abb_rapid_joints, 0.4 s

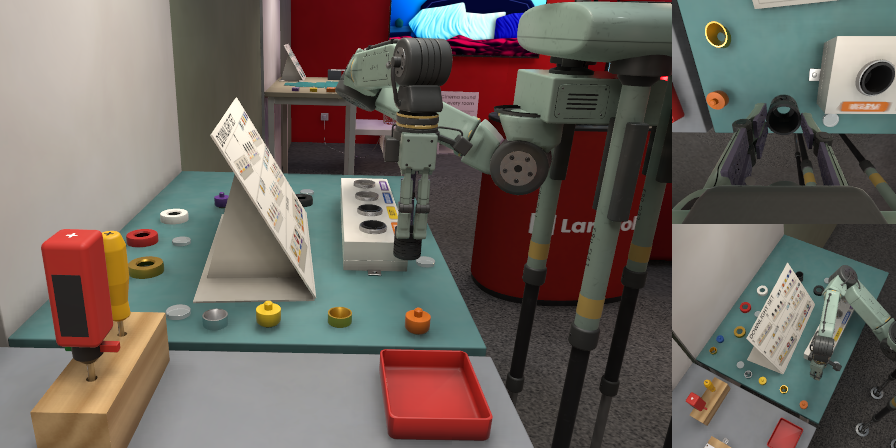R joints 24 110 -66 123 120 -97 105, 479 247 121, 0 1 -100, 0 -100 -1, 43. Torso joints 606. Base. Camera 607 1075 413, -1 -94 -34, -100 0 3
MoveAbsJ [23.8,110.3,-66.3,122.9,119.8,-97.0,105.3], vmax, fine, tool0;
g_MoveTo 43.2;
Set_torso [606.2];
Set_base [0.0,0.0,0.0];

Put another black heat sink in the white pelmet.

MoveAbsJ [38.3,107.6,-56.5,125.5,124.8,-104.7,97.1], vmax, fine, tool0;
g_MoveTo 37.5;
Set_torso [604.6];
Set_base [0.2,0.2,0.0];
